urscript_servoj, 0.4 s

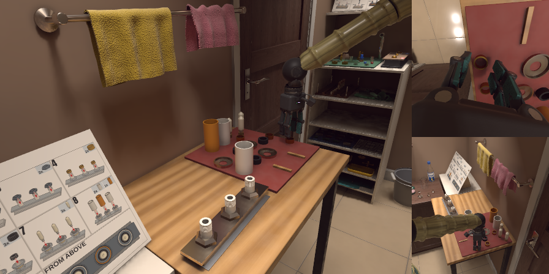R joints 149 42 12 106 -52 -57 52, 697 -426 892, -1 0 -100, 48 88 0, 48. Torso joints 499. Camera 444 556 1315, 50 -76 -41, -85 -53 -6
servoj([2.5986, 0.7244, 0.2095, 1.8414, -0.9092, -0.9998, 0.9020])
rq_move(145)
set_torso([0.499])

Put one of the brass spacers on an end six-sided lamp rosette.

servoj([2.5726, 0.7271, 0.2142, 1.8451, -0.9264, -0.9784, 0.9155])
